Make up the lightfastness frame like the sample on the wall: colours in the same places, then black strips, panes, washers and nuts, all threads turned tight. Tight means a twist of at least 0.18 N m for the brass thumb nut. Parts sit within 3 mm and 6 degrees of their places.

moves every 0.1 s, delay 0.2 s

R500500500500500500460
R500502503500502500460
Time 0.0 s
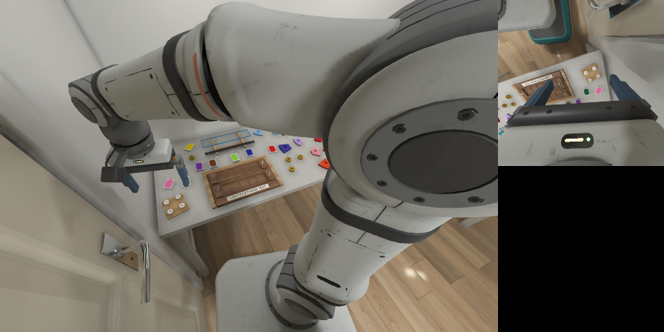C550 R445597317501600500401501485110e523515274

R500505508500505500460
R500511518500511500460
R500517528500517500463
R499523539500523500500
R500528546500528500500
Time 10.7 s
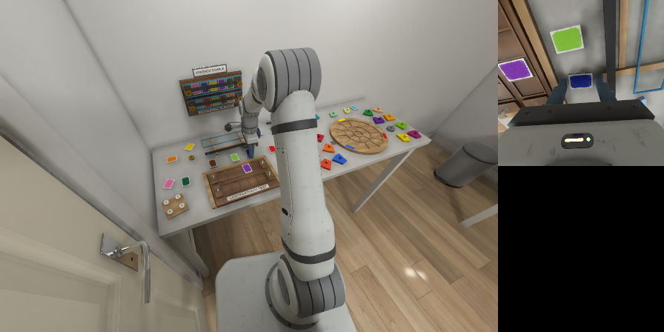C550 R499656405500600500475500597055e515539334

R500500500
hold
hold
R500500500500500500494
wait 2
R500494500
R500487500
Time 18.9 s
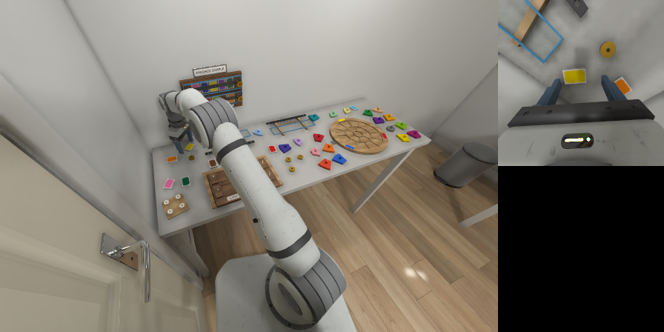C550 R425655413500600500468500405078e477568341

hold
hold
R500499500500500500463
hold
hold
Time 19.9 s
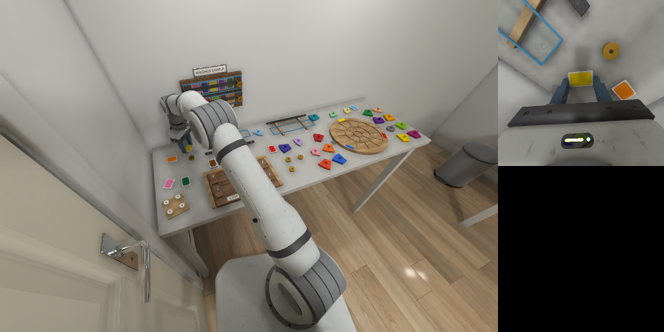C550 R425656413500600500468500405045e477568342

R500500500500500500494
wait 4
R500494500
R500485500
R501470499
R505460497500499500500
R520464487500494500500
R538476476500488500500
R549488469500484500500
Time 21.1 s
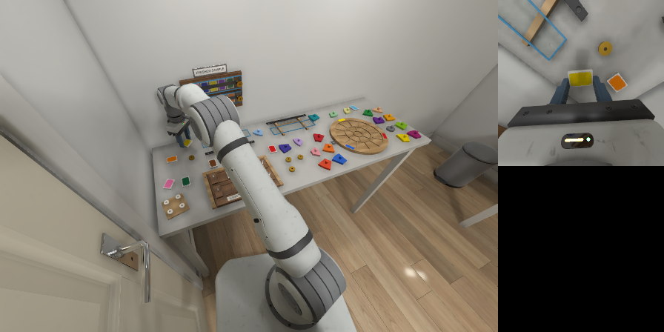C550 R426643412500600501470500405045e481559337

R553496467499483500500
R554500467499482499500
R554500466500482499500
R554500466500483499500
R554500466500483499500
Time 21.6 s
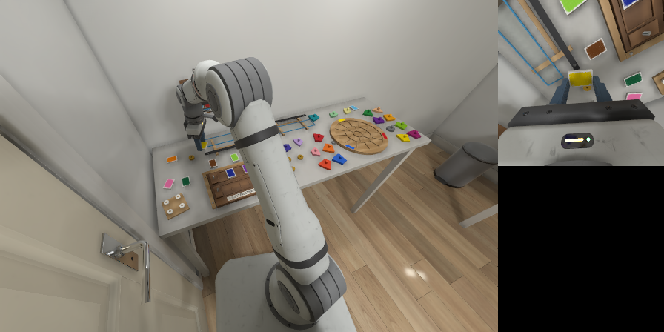C550 R453639395499600500500500400045e498536323

R554500467500482499500
R551501468500483499500
R540510475499487499500
R527519483499491499500
R513520492
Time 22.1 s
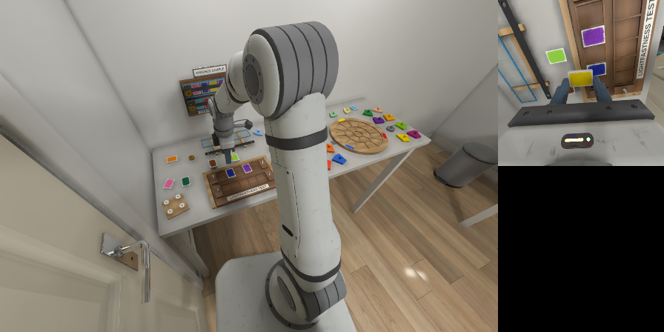C550 R481639377499600501531501405045e513524309

R505516497500499500500
R500512500
R499509501
R500505500
R500501500
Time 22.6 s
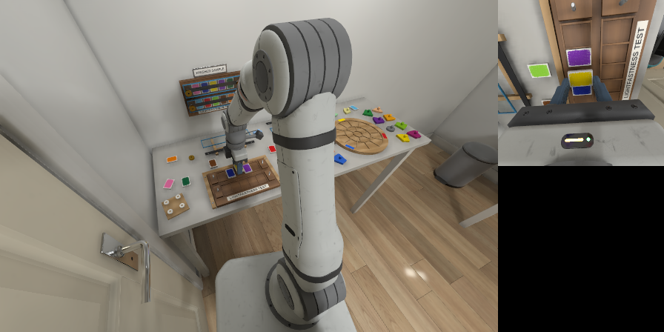C550 R486648374500600500537500407045e512526312

hold
hold
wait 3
R500503499
R499506499
R499508499
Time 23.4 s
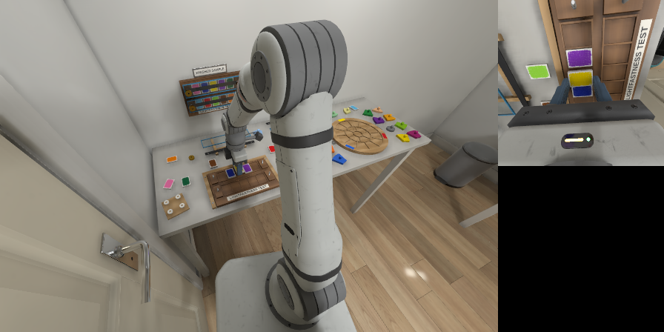C550 R486649374500600500536500407045e512526312

R500508500
hold
R500502500
hold
hold
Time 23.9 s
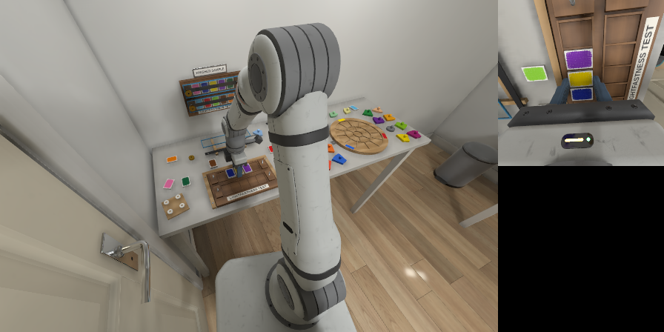C550 R486652374500600500536500407045e511527314

hold
R500500500500500500510
hold
hold
hold
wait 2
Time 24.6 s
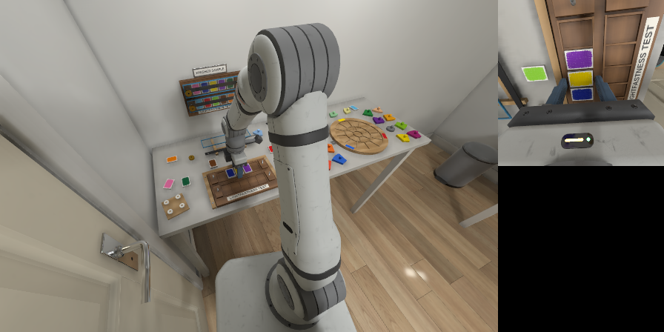C550 R486652374500600500537500407055e511527314

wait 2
R500495500
R500489500
R500479502
R498472508
R495476525
R492487542500499500500
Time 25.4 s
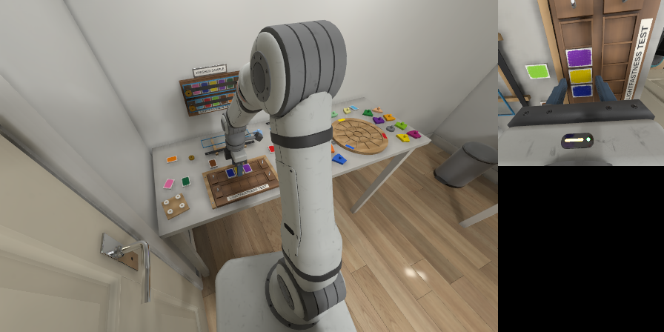C550 R486646375500600500537500407055e513525310

R491496549
R492500544
R495508528
R498516513
R499516504
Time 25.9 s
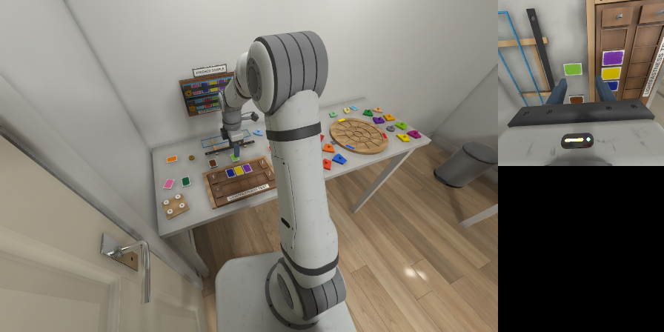C550 R482641395500600500537500407055e510533324

R500511501
R500505500
hold
hold
hold
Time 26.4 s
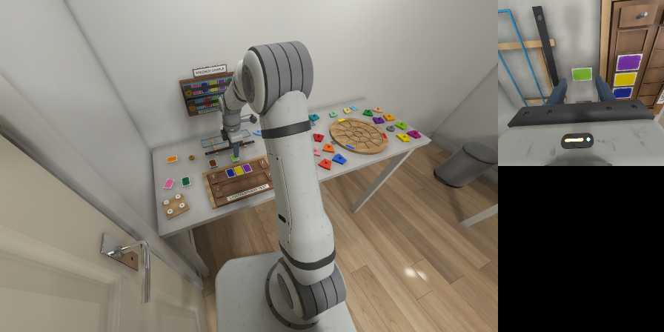C550 R482647398500600500537500407055e509535326

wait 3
R500515499500501500500
R500527499500502500500
R500524500
R500511500500500500486
hold
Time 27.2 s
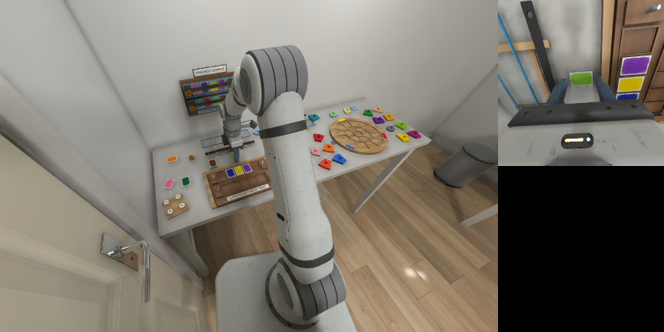C550 R482655397500600500536500407055e507538329

R500501500
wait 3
R500500500500500500494
hold
hold
R500494500
R500487500
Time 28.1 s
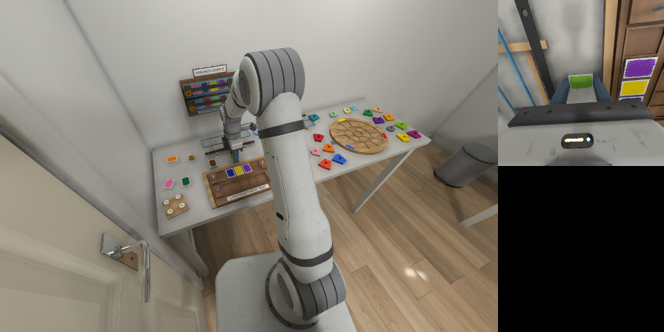C550 R482656397500600500536500407045e507538330

R500474499
R501466496
R507467479
R512476461
R516487449
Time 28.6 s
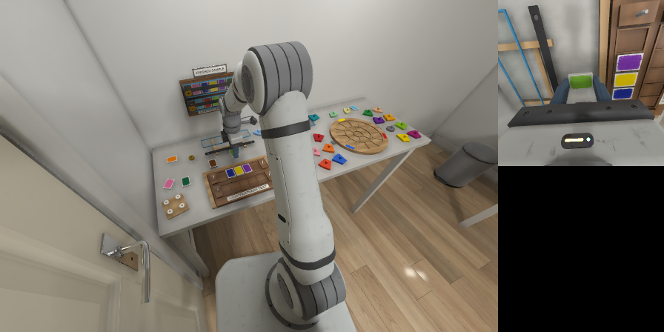C550 R482645396500600500536500407045e510532322

R517496445
R517500445
R516502447
R513509460
R508517475499499500500
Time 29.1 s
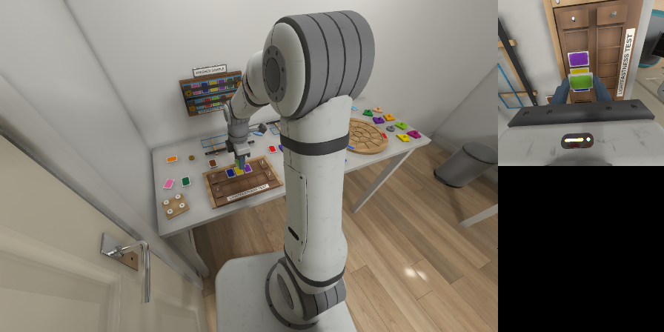C550 R491640368500600500536501407045e518520300

R504518489
R501514496
R500510500
R500507500
R500504500
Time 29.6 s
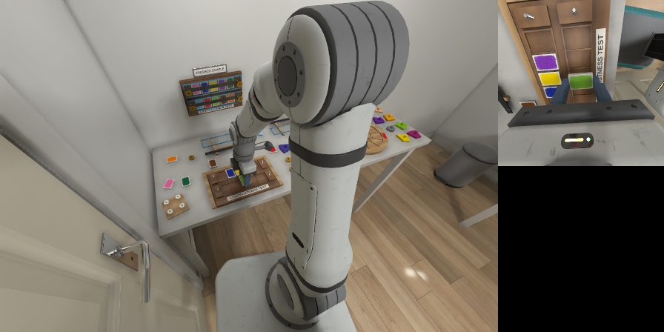C550 R494647358500600500537500407045e517520301

hold
hold
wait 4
R500503500
R501506500
R501508501
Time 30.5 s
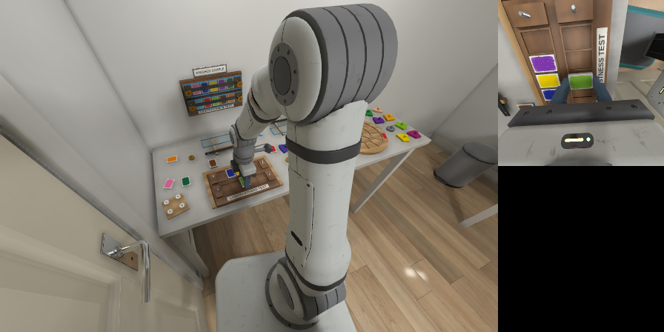C550 R494649358500600500537500407045e517521302

R500508501
hold
hold
R500501499501500500500
hold
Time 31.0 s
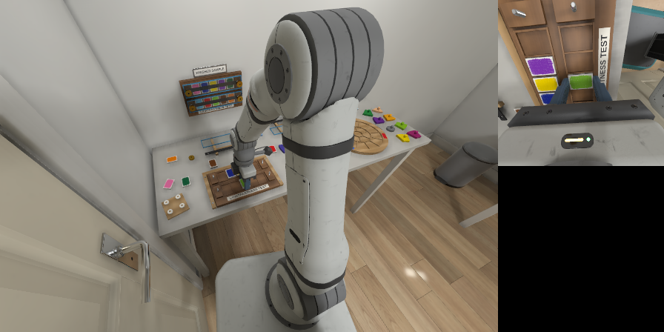C550 R494652359500600499537500407045e516522304

hold
R500501500500500500510
hold
hold
hold
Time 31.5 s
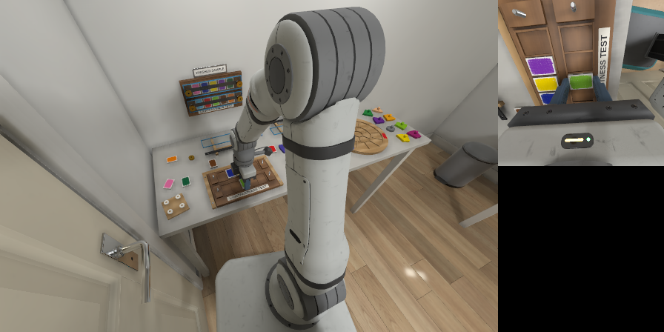C550 R494652359500600500537500407051e516522304

R500501499
hold
hold
R500495500
R500486500
R498474500
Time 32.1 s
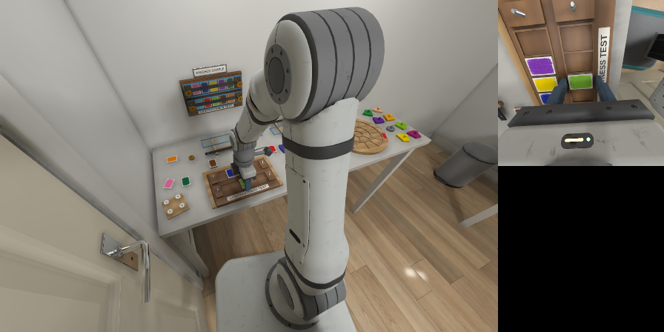C550 R494652358500600500537500407055e516521303

R492467500500501500500
R474473500499505500500
R455484501499508500500
R443494502500510500500
R441498501500511500500
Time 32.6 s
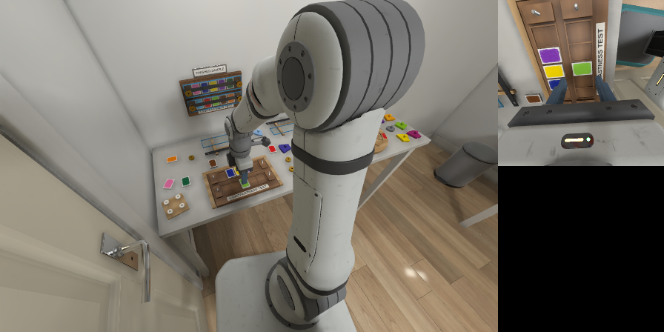C550 R486639359500600500532500405055e516520297

R441500500500511501500
R441501501500510501500
R441500501500510501500
R440500501499510501500
R440500501500511501500
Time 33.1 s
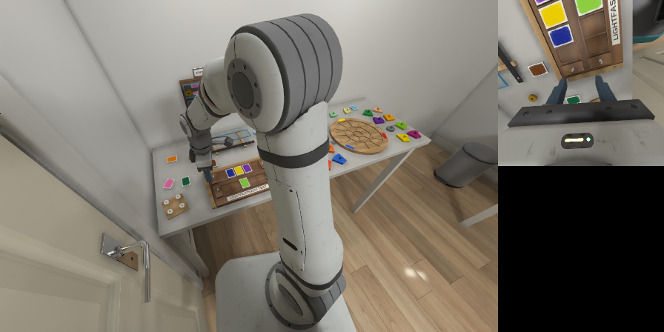C550 R455638359501600500514500401055e501525303

R441501501500511501500
R444502501500510501500
R450505501500508501500
R468513501500505501500
R487520500
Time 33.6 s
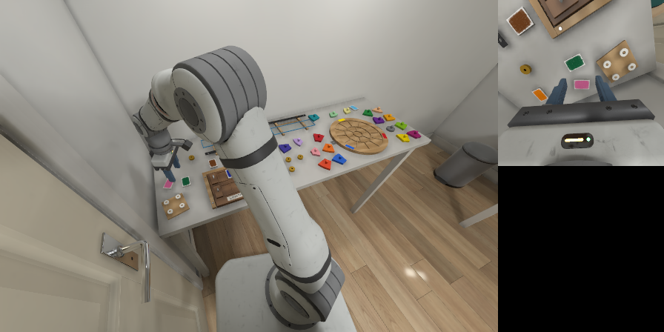C550 R424639360500600500494500400055e484535308

R498519500500501501500
R500513500
R500506500500500500500
hold
hold
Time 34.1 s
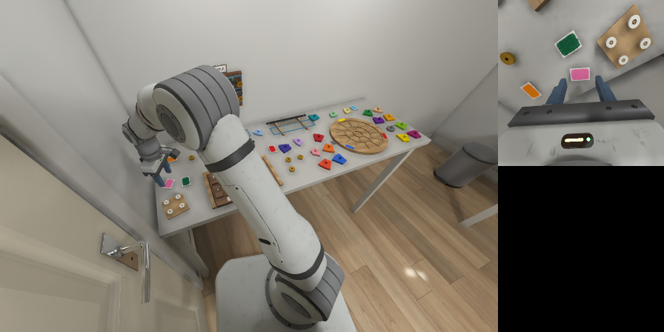C550 R418647360500600500491500400055e479539311

hold
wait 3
R500514501500501500500
R499527502500502500500
R499524502500502500500
R500511500500501500486
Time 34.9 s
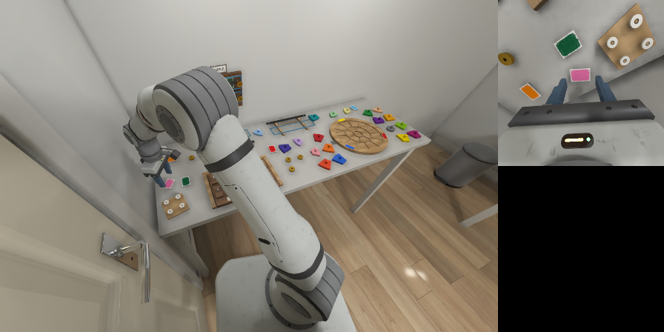C550 R418651360500600500490500401055e477541313

R501503499
hold
hold
hold
hold
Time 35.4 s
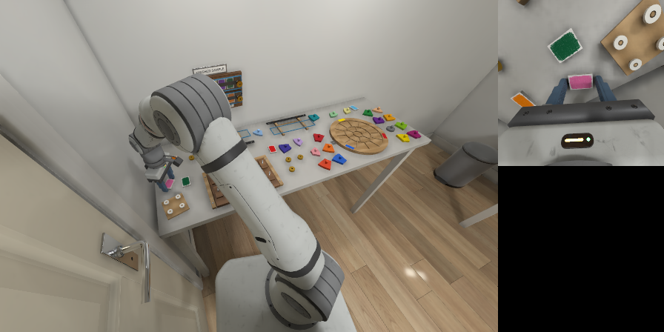C550 R418656360500600500488500401051e476542314

hold
hold
R500494500500500500494
R500486500
R501474500
R505465500500499500500
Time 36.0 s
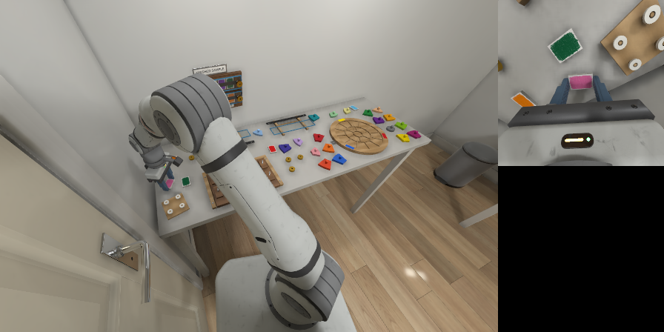C550 R418654360500600500488500401045e477541313

R521467503500494500500
R540475506500490500500
R553487508500487500500
R558496508500485499500
R559500508500484499500
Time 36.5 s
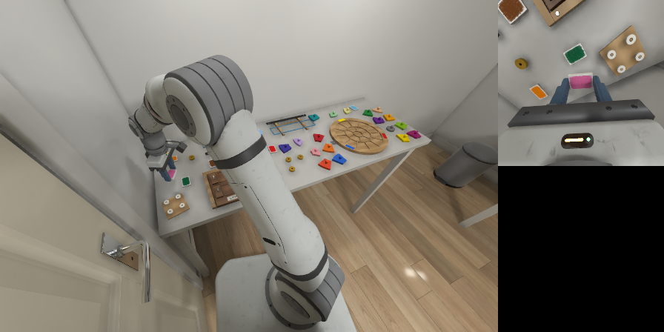C550 R429640362499600500499500400045e490531308

R559500508500484499500
R560500508501484499500
R556502508501485499500
R542510506500489499500
R526518503500493499500
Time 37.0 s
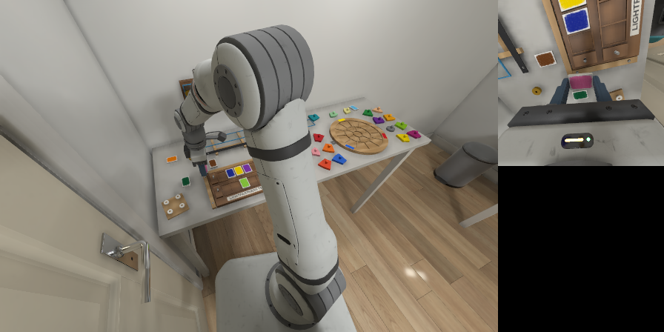C550 R461640366500600500528500404045e506525306

R511519502
R503515500
R500511500500500500500
R500508500
hold
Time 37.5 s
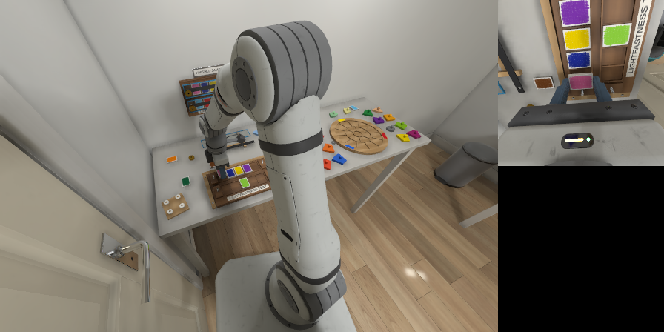C550 R471648368500600500537500407045e506526309

hold
hold
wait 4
R500503500
R500506500
R500508500
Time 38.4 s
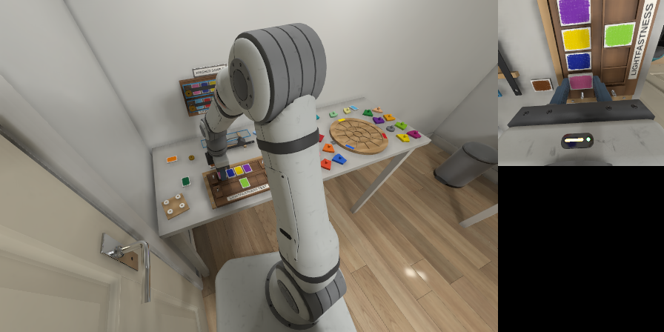C550 R471649368500600500537500407045e506526310

R500508500
hold
hold
hold
hold
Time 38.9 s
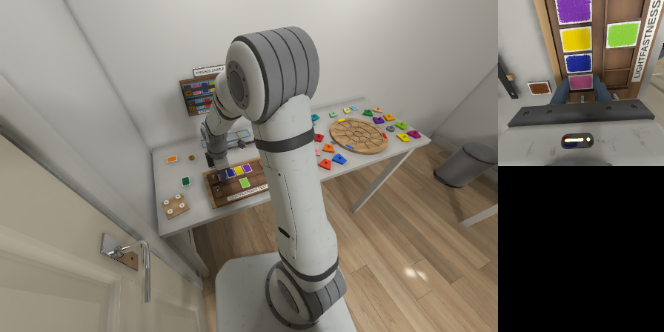C550 R471652368500600500537500407045e505527312

hold
R500501500500500500510
hold
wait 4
R500500500
hold
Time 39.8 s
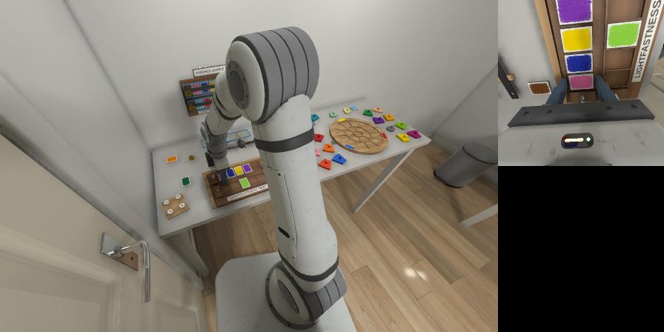C550 R471652368500600500537500407055e505528312

hold
R500495500
R500488501
R498478503
R495472507
R486477521
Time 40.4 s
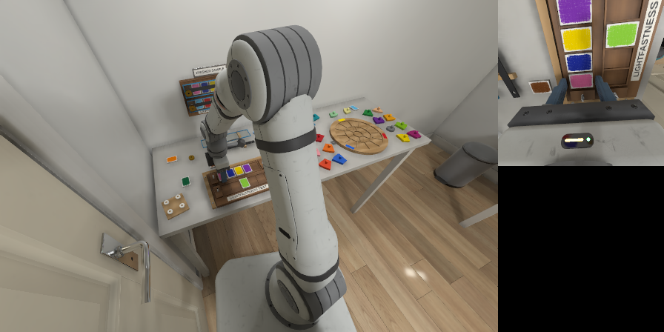C550 R471649368500600500537500407055e506526310

R478487536
R474496542500499500500
R477500538
R485508525
R493516512
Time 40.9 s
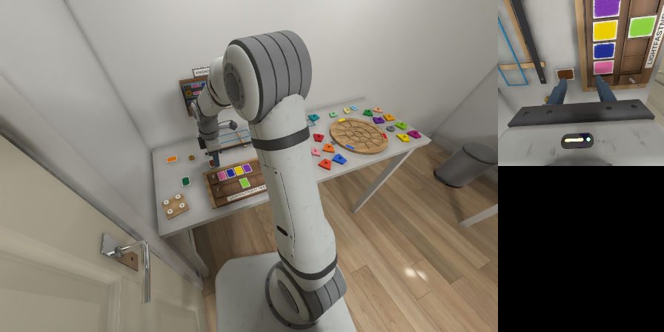C550 R461641383500600500538500407055e501532318

R498516503
R499511500
R500506500
hold
hold
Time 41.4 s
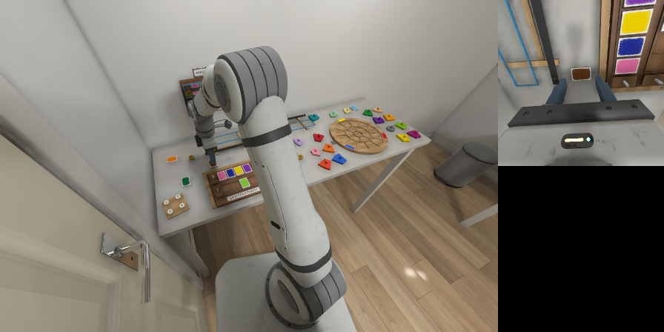C550 R458647388500600500538500407055e498536323

hold
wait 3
R500514500500501500500
R499527500500502500500
R499524500
R500511500500500500486
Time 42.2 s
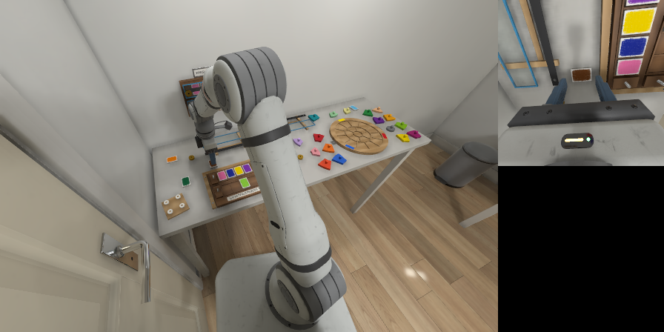C550 R458651388500600500537500407055e496538325

R501503499
hold
hold
hold
hold
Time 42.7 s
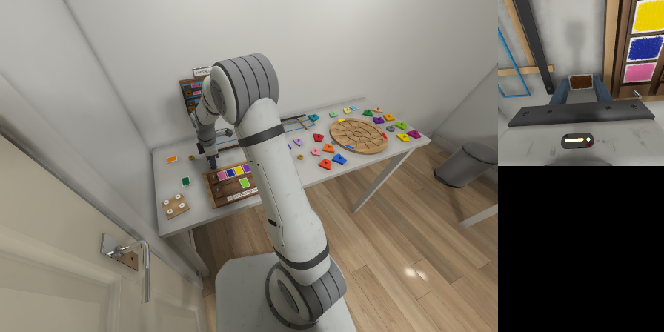C550 R458656388500600500536500407045e496539326

R500500500500500500494
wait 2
R500494500
R500487500
R500475500
R503466498
R517466490
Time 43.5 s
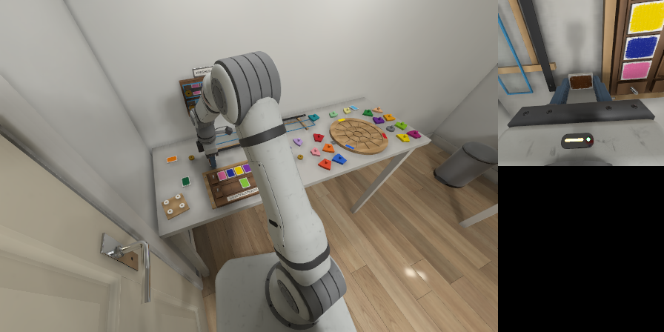C550 R458651388500600500536500407045e497537324

R533474480
R545486474
R549495471
R550500471
R551500470
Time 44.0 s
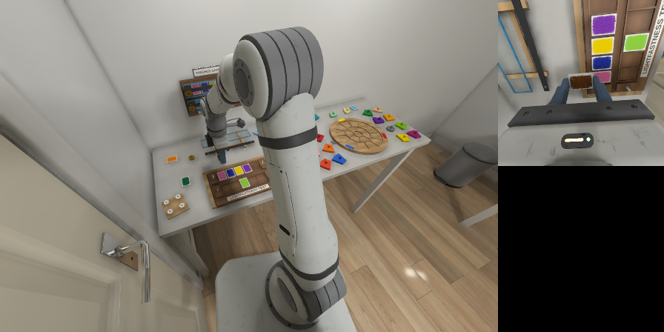C550 R476639378500600500536500407045e510526311

R550500470
R547501472
R535510480
R521519488
R509520495
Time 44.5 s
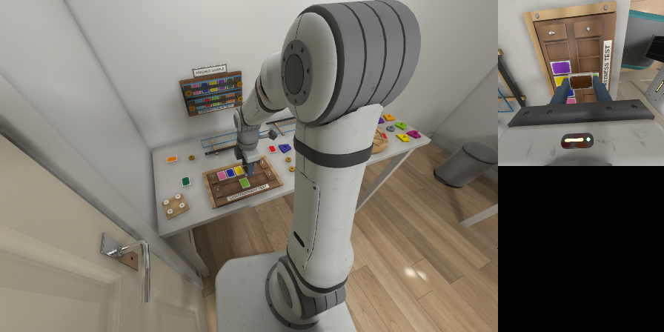C550 R500641364499600500536501407045e521519299

R503514498
R500509500
R500507500
R500504501
R500501500
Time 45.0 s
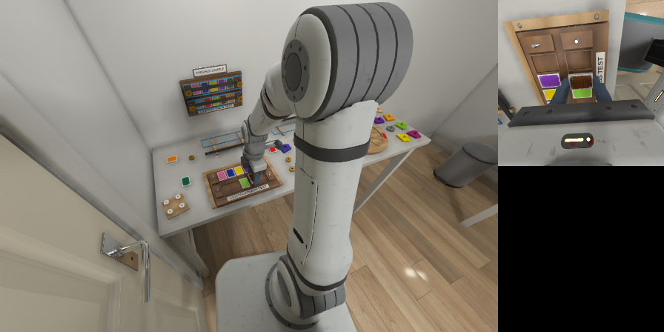C550 R503649362500600500536500407045e520521302

hold
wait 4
R499503500500499500500
R499507500
R500508500
R500507500
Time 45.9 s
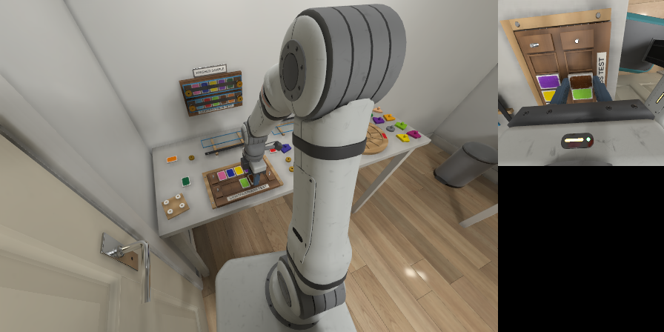C550 R502650362500600500537500407045e520521304

R500505499
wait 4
R500501500500500500510
hold
hold
hold
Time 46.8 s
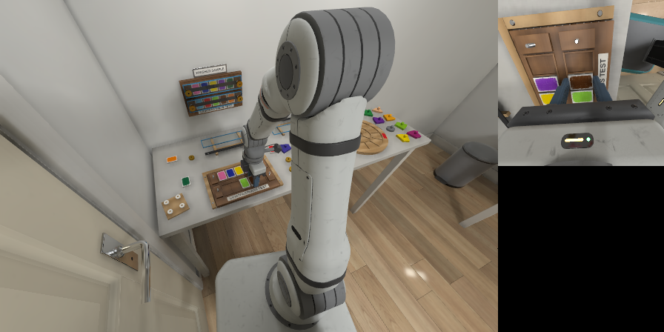C550 R502652362500600500537500407045e519522305

hold
hold
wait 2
R500495499
R500487499
R497474500
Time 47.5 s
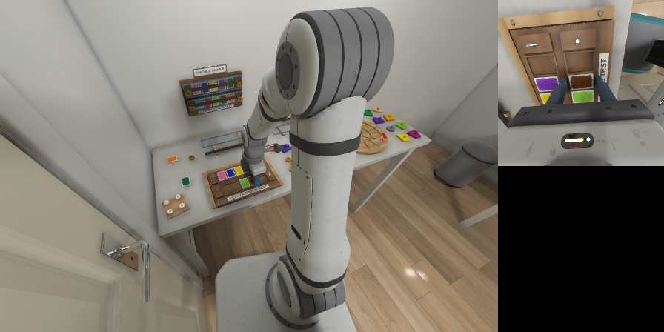C550 R502652362500600499537499407055e519522305

R489466500
R469473500
R450486501
R440496502
R439499501
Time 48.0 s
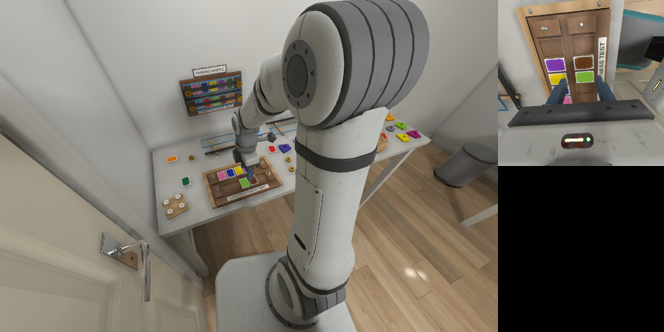C550 R490639362500600500537500407055e518520298

R438500501500501501500
R438500501
R438501501
R438501501
R439501501
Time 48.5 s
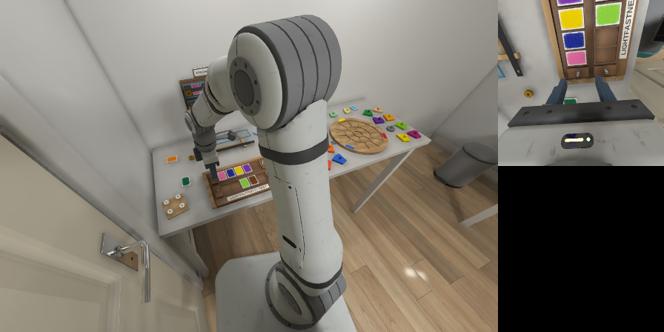C550 R457639363501600500536500407055e503525304

R445503501
R464512500
R483521500
R495520501
R499514500
